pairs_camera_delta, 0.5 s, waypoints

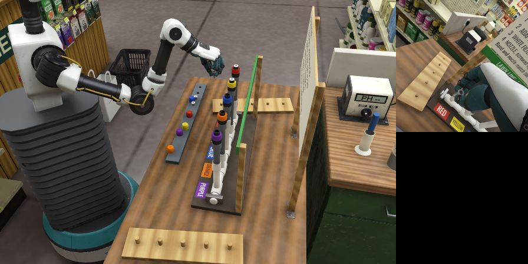R 60 -229 1305, 20 74 64, 98 -15 -13, 4, tips 15 38 125, 24 57 126, 6 56 125, -10 41 61, -21 40 55. Base. Camera 906, -3 -76 -65

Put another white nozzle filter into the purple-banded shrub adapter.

position x=+32 y=-7 z=-167 rotation rx=+0.0 ry=+8.4 rz=+3.9 grip=-4 thumb thumb_x=+0 thumb_y=+6 thumb_z=-2 index index_x=-1 index_y=-4 index_z=-2 middle middle_x=+0 middle_y=-2 middle_z=-1 ring ring_x=+0 ring_y=+0 ring_z=+0 little little_x=+0 little_y=+0 little_z=+0 | base forward=+0 left=+0 turn_left=+0.0
